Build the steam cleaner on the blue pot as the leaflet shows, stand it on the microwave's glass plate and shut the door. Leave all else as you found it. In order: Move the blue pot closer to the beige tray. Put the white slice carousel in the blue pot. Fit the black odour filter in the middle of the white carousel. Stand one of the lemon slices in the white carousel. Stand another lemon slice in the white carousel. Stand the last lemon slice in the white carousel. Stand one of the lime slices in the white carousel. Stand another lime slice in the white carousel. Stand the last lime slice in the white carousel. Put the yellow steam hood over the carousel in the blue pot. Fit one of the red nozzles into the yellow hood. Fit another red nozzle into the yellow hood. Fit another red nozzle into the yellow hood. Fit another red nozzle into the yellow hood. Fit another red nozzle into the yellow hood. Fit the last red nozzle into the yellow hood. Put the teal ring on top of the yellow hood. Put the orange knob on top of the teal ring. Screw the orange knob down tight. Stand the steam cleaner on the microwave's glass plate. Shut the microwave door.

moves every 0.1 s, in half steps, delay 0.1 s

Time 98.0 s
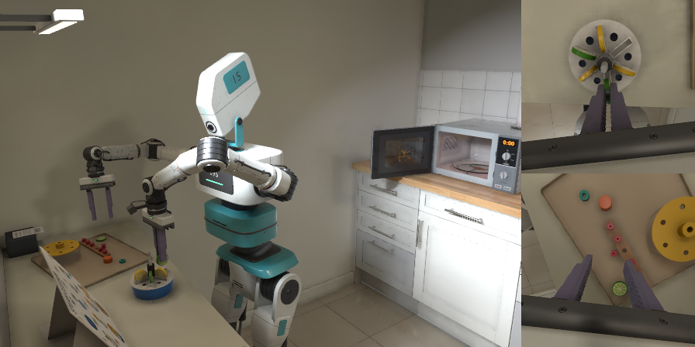C515 R332658665508599485401506488054e377602731 L411667585500600500432500574008e464566544

R454544572519518507500
R464554556516514505500
R478568534509508504500
R489576514
R497566505
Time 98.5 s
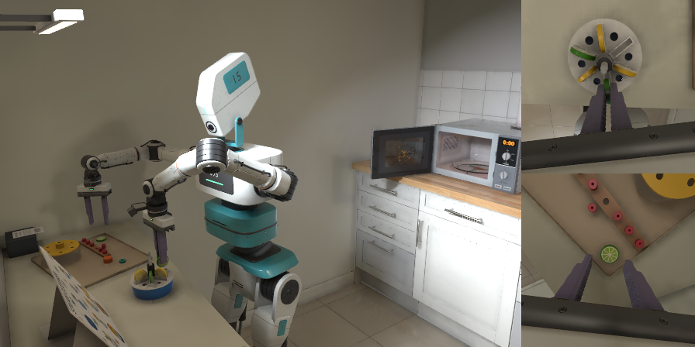C515 R321673683501600499400501503054e377603732 L411668585500600500432500574008e464566544

R500548500
R501524498
hold
R500500500
hold
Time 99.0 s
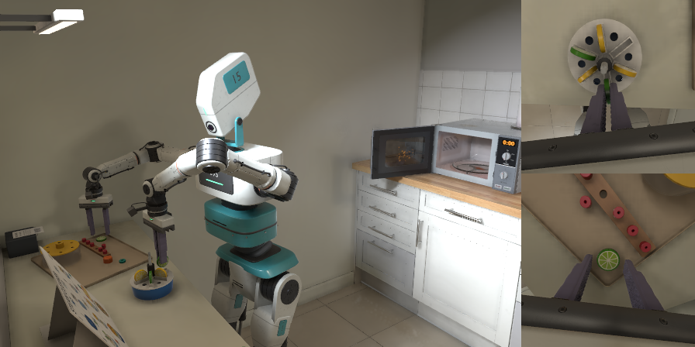C515 R320684684500600500400500503054e377604732 L411668585500600500432500574008e464566544

R500502500
R500508500 L497504498
R500514500502500501500 L495506497
R500520500 L493510496
R500524500 L492514495
R499522502 L493516496
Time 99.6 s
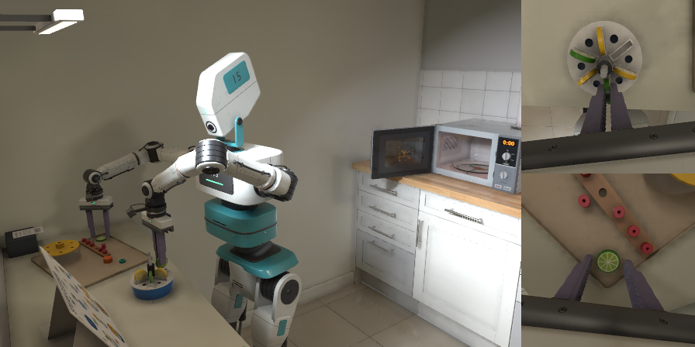C515 R320686684500600500400500503054e376604731 L410669585500600500432500574008e463567544

R500514500 L498514499
R500506500 L500514500
L500514500
L500512500
R500500500500500500497 L500508500500500500512
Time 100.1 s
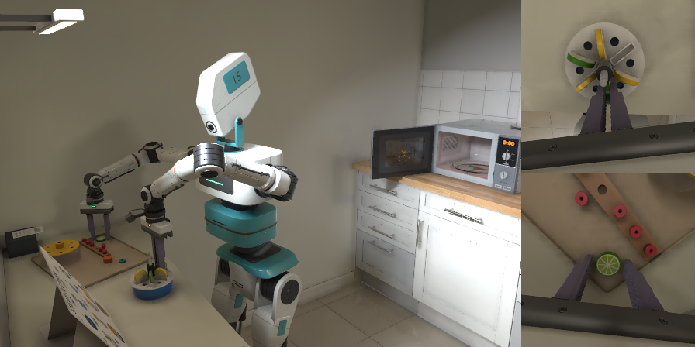C515 R320690684500600500400500503054e376604731 L409673584500600500432500574008e462569544

R500500500500500500496
hold
R500500500500500500497
hold
R500500500500500500497
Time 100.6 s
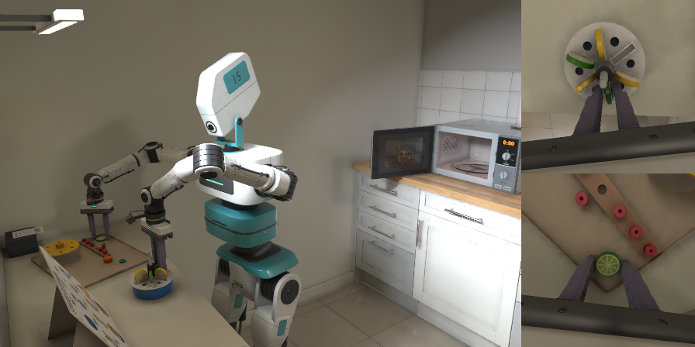C515 R320690684500600500400500503047e376604731 L409674584500600500432500574020e462570544

hold
R500500500500500500497
hold
hold
R500498500 L500498500
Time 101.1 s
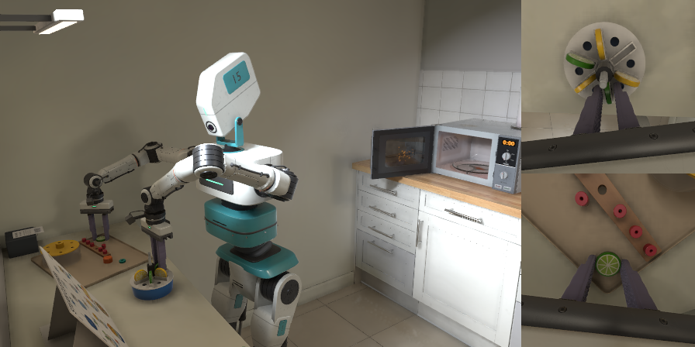C515 R320690684500600500400500503043e376604731 L409674584500600500432500574020e461570544

R500480500 L500482500
R501460498 L500464500
R503438495498500499500 L501442498
R508426488497498498500 L500424500
R521430468492492497500 L497418501502500501500
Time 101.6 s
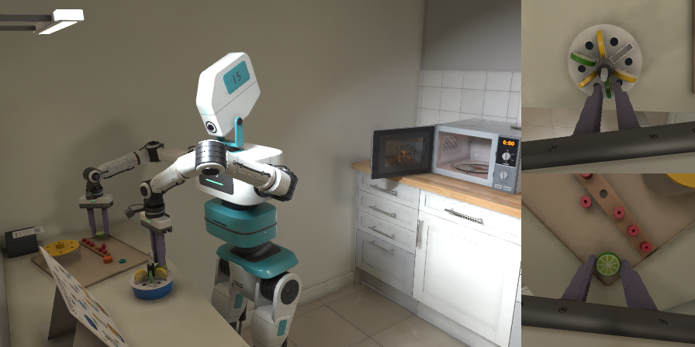C515 R320682684500600500400500503043e377604732 L409667584500600500432500574020e464566544

R533442448487486494500 L496422500505500503503
R545454427481482493500 L488434500512500510500
R553464413478478490500 L479444499520500517500
R558466406478476490500 L471454498527500524500
R558466406475476491500 L463460498532500528503
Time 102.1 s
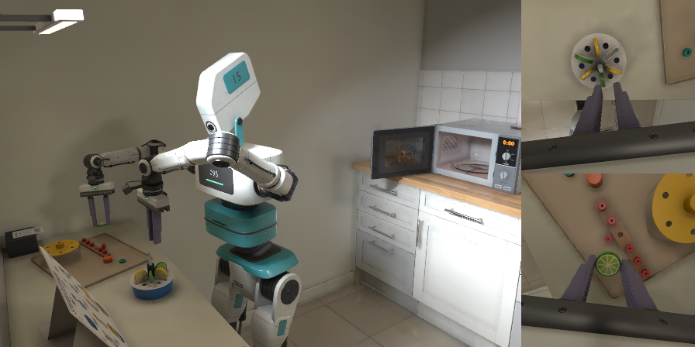C515 R330666668506599486401505489043e377603732 L407647584492599509433487573020e474561539

R558466406475476491500 L461464498534500532500
R559464407476476489500 L460464500536500533500
R559464407476476489500 L461460498536500533500
R558464409475478491500 L462462497534500532500
R558464409475478491500e481486474 L472470496529500526500
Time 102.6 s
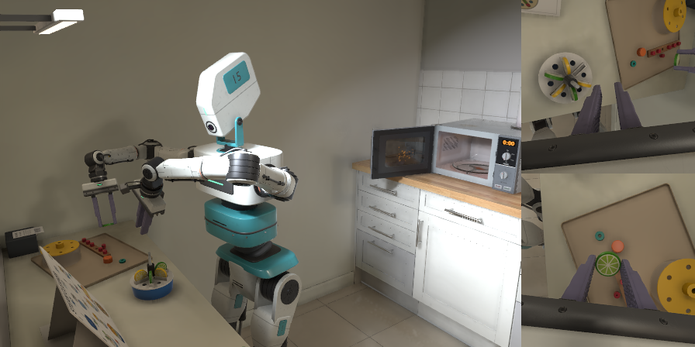C515 R347656642520592467407508465043e373602727 L396636584464584540443446562023e488572524

R558462409475476491500e480482468 L481478497520498517500
R559462412475476491500 L488488500511498509500
R559462412475478491500
R558464414478478490500
R557468415479480491500
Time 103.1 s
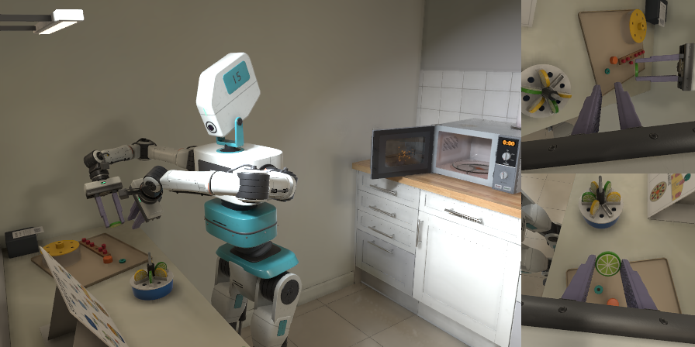C515 R364646617537580453418505443043e367598718 L391631583452571552452429552023e493581519

R555474421481484493500
R554480430486488496500
R552488438492494497500e484490459
R547494445497498498500e487484461
R540498457
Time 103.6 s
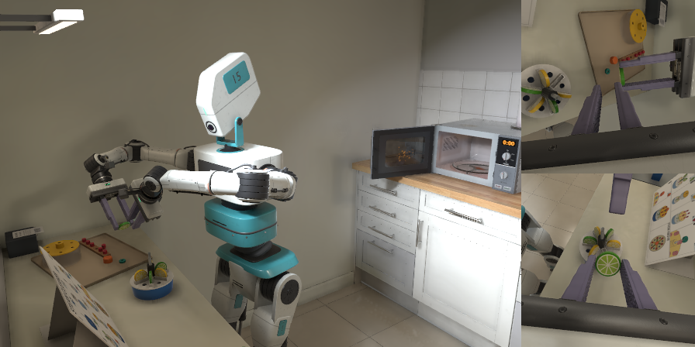C515 R379640596548571449427500432043e360596704 L391631583452571552452429552023e493580519

R530500467
R516500482 L500498500
hold
hold
hold
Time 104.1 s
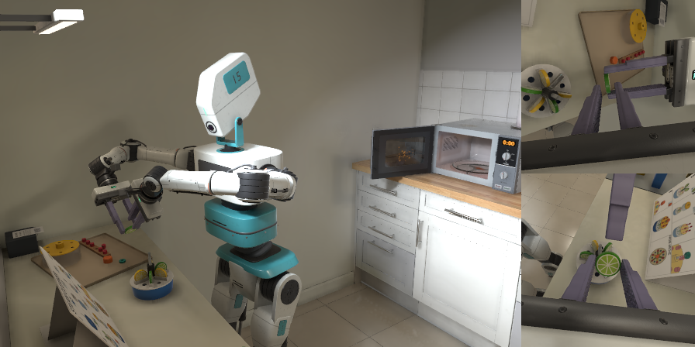C515 R386639588548571449427500432043e359594698 L391631583452571552452429552023e493581519

hold
hold
hold
L500502500
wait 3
L497506505
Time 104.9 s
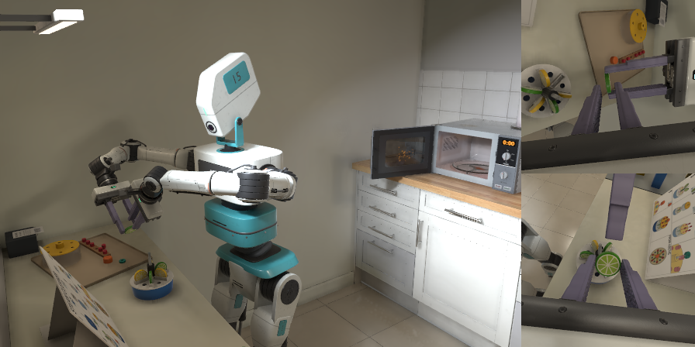C515 R386639588548571448427500432043e359595698 L391631583452571552452429552023e493581519

L491514511
L485522516
L483528520e476500508
L483528520e475500510
L485524516
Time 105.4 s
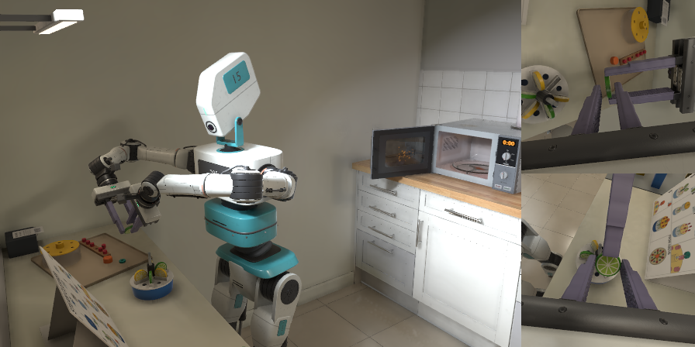C515 R386639588548571448427500432043e359594698 L388636587452571552452429552023e489581520

L488518511
L490510508500500500497
L497504505
hold
L500500500500500500496
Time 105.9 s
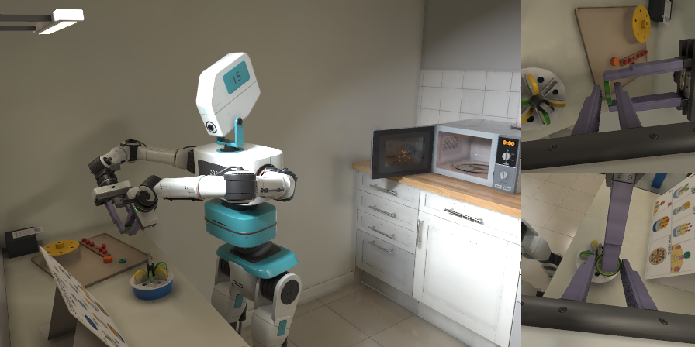C515 R386639588548571448427500432043e359595698 L385640590452571552452429552022e484582521

L500500500
L500500500500500500497
hold
L500500500500500500497
hold
